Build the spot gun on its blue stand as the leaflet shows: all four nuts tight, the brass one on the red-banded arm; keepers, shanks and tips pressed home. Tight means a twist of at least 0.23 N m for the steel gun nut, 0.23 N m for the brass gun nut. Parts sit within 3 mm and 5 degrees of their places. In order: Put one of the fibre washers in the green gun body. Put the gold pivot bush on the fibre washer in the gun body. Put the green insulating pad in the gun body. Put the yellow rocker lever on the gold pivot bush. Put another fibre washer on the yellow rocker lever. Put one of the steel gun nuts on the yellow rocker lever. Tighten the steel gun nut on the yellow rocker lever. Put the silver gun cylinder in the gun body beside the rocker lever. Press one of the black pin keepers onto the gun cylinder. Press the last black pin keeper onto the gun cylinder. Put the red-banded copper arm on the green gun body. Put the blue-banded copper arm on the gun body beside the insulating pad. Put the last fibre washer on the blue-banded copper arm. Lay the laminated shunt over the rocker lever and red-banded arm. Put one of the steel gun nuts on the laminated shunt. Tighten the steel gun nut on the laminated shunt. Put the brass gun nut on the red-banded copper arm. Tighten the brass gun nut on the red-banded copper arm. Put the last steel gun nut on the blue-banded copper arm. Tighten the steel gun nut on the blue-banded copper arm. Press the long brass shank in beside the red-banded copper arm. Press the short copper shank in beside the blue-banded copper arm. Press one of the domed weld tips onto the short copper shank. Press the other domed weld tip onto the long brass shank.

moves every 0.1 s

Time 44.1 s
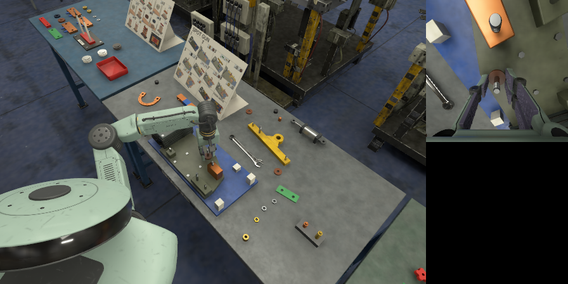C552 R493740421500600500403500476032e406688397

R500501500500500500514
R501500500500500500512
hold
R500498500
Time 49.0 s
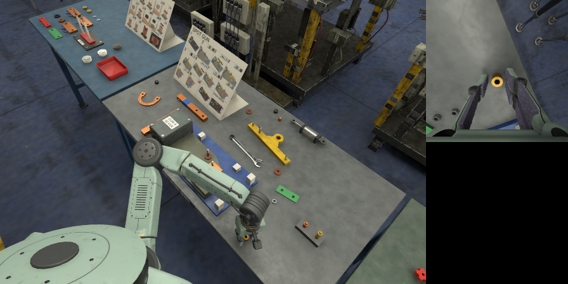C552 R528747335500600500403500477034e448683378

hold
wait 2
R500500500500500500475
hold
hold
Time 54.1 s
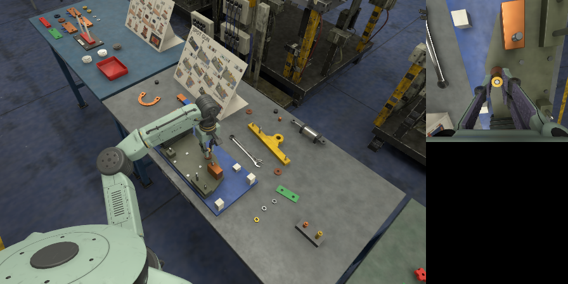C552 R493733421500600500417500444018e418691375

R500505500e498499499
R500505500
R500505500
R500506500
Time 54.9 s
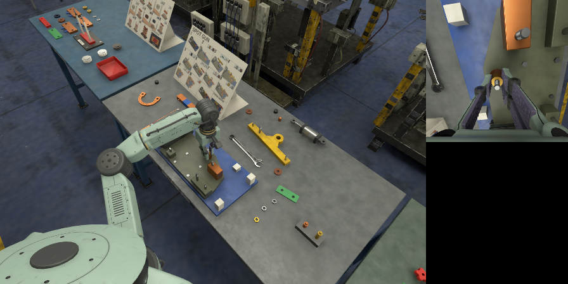C552 R493737421500600500417500444018e417693375

hold
hold
R500500500500500500529
hold
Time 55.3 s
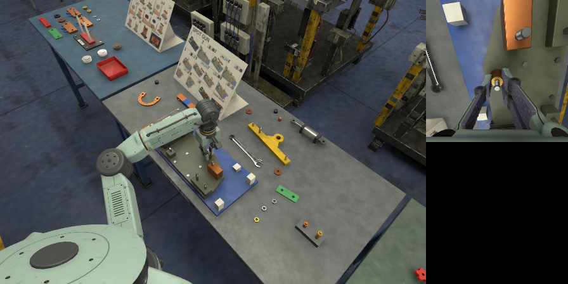C552 R493738421500600500417500444020e417693375

hold
R500497500
R500486500500499500500
R502473499500498500500
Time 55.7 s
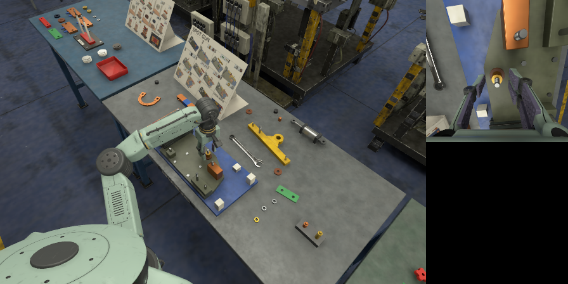C552 R493736421500600500417500444047e417692375

R508461496500497500500e510479498
R516456492500495500500e518474499
R531464484500494500500e525477501
R544477478500494500500e531484503
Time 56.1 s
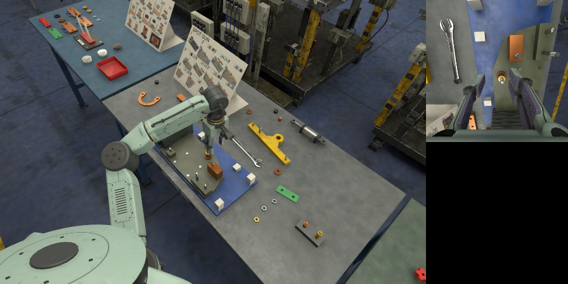C552 R503718416500600500422500438048e425683375

R550492476500494500500e535491505
R551503475500494500500e536496505
R552510474500494500500e537500505
R551512474500494500500e538503504
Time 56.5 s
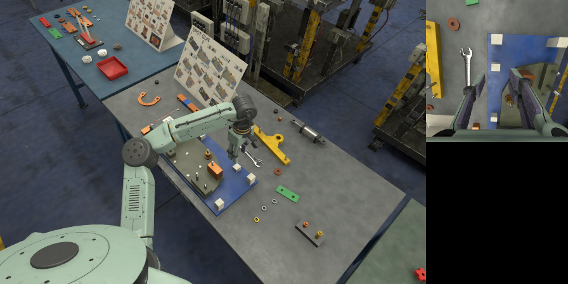C552 R525719405499600500428500431048e441680377

R551514474500494500500e539503502
R552515474500494499500e541503500
R552514474500494499500e542504498
R552514474500494499500e544505496
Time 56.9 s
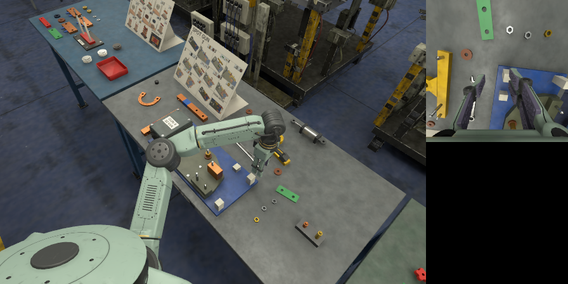C552 R545725395500600500434499425048e459682377

R550515475501494499500e544505494
R548515476501494500500e543506491
R543515478500494499500e539508491
R536514482500495499500e532508491
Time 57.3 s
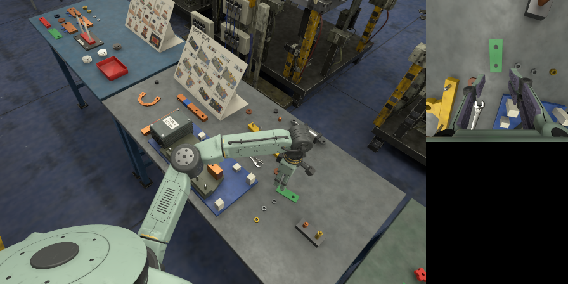C552 R566731385499600500441499419048e478685373

R525514488e522507493
R516513492500499499500e513506496
R508509496
hold
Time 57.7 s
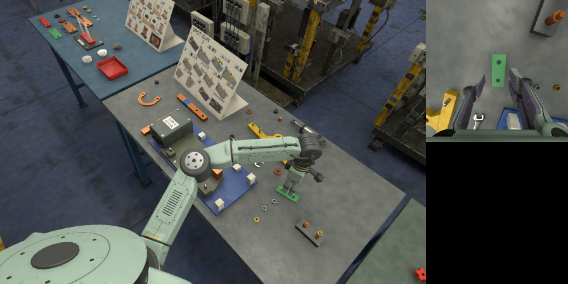C552 R574736381500600500443500418048e485687371

hold
hold
R499509500
R499518499
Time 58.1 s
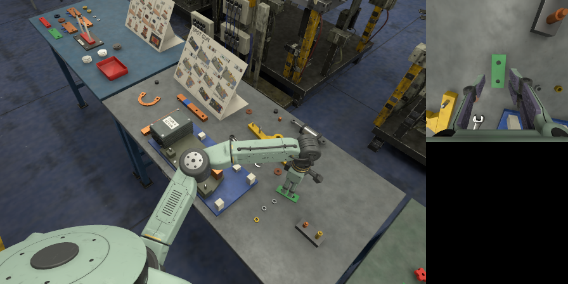C552 R574739381500600500443500418048e484688372

R498521499500502500500
R498519499
R498515499500501500500
R499511499
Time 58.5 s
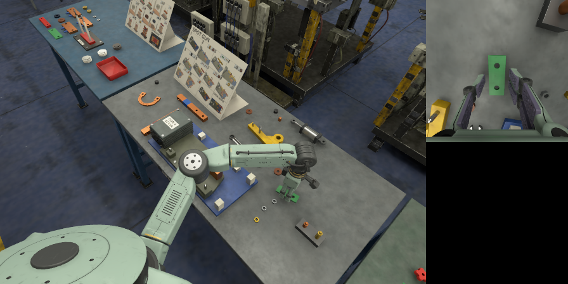C552 R573746380500600500441500419048e483692373

R500506500
hold
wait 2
R500500500500500500474
hold
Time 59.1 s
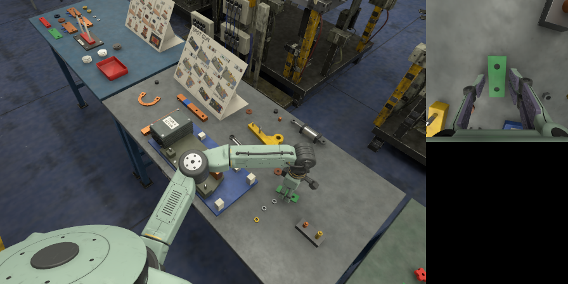C552 R573748380500600500441500419048e483693373

hold
hold
hold
hold
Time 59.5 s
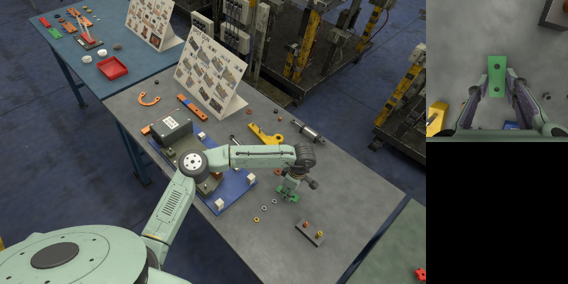C552 R573748380500600500441500419034e483693373

hold
hold
R498493500
R495481500500501500500e496487499
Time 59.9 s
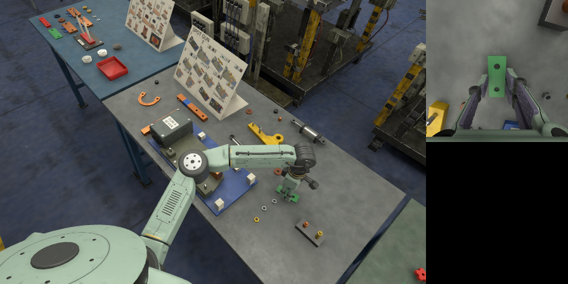C552 R573747380500600500441500419033e483693374

R484471501500502500500e485482502
R467468502500503501500e470481506
R453470503500504501500e456483509
R447475503500504500500e449487509
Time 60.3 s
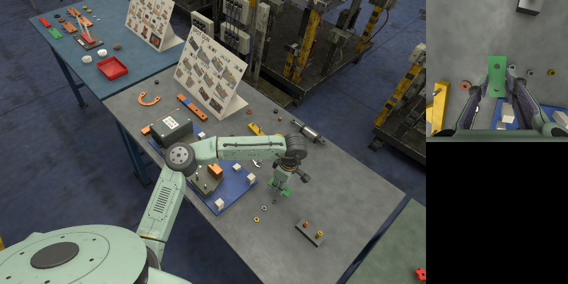C552 R560734381500600501438501422033e470685376

R444479503499504500500e446490507
R442481503499504501500e446493504
R442482503499504501500e447493500
R441483503499505501500e446494496
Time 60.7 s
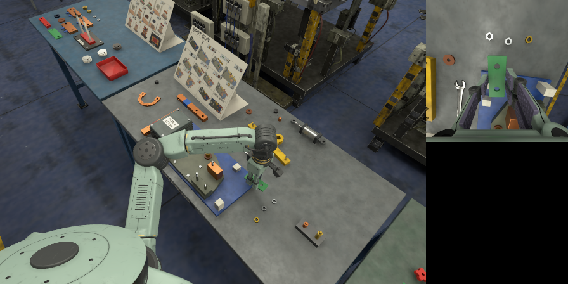C552 R539726382501600501434501425033e446681377

R440483504499505501500e446496493
R440483503499504501500
R440484503499504501500
R442487503500504501500
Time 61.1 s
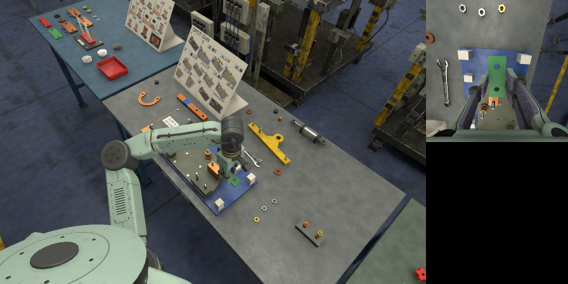C552 R510718383501600500429501430033e423681373

R445491503500504501500e452497480
R451496503499504501500e456489475
R463504502e466495480
R479513501500501501500
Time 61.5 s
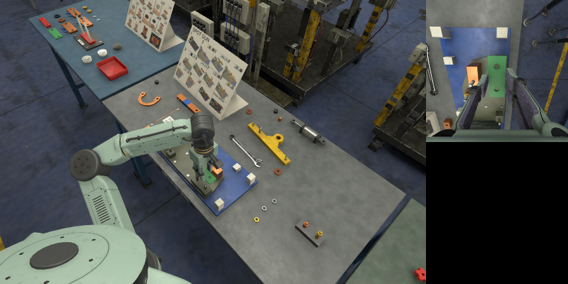C552 R489716384501600500425501434033e404679364

R490514501500501501500
R496507501
R499501500
hold
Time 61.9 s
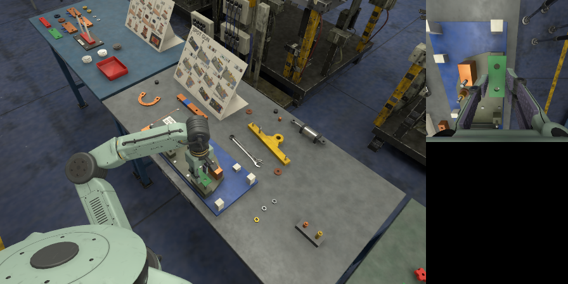C552 R487720384500600500425500434033e402681363

hold
R500501500
R500504500
R499506500500499499500
R499506500
